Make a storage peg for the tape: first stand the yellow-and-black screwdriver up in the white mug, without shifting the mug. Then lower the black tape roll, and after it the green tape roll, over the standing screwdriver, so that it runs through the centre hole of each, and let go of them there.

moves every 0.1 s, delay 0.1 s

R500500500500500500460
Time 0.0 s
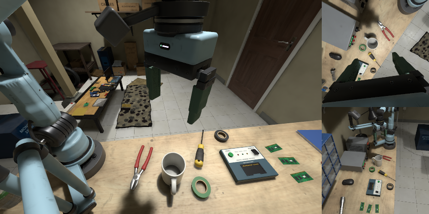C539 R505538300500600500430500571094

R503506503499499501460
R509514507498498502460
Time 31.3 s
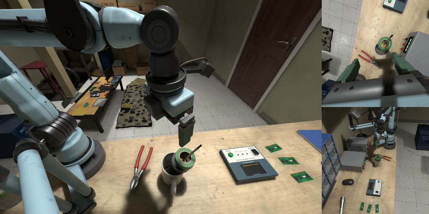C539 R506560304511599508557500418094

hold
hold
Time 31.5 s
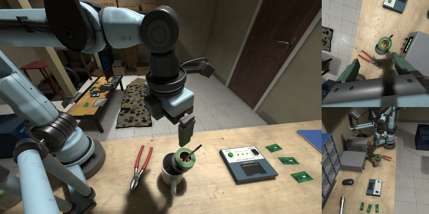C539 R506560304511599508557500418094

hold
hold
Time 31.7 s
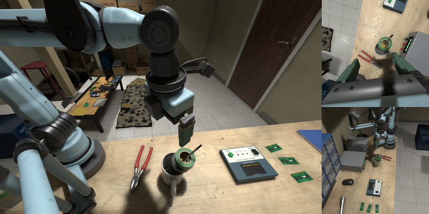C539 R506560304511599508557500418094

done
